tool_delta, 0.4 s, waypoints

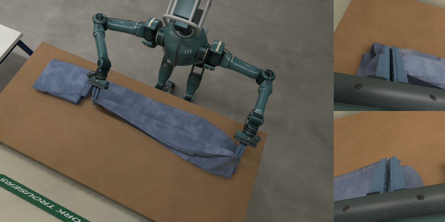R -434 1017 428, -36 50 -79, -91 -1 41, 5. L 386 1005 92, -35 50 -79, -91 0 41, 3. Base. Camera 1181, 0 95 32, 100 0 0

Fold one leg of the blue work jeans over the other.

R470500461505500497501 L471499487500502500498 B500500500
